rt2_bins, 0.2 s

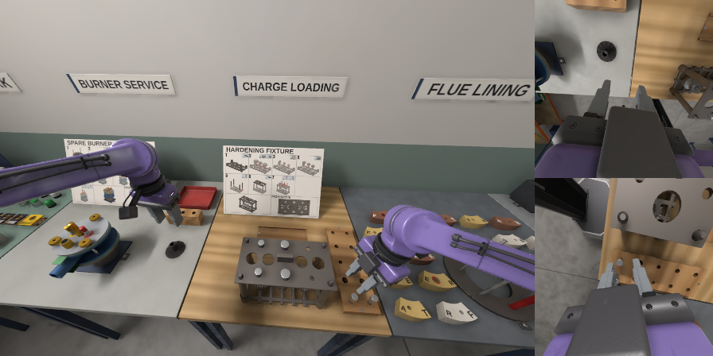R 340 -214 991, -9 22 -97, 93 38 0, 32. L 441 310 1067, 0 0 -100, -12 -99 0, 47. Base. Camera 136 6 1483, 77 5 -63, 7 -100 0

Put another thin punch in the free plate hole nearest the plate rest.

0 124 120 116 131 129 142 169 128 128 128 128 128 128 128 128 128 128
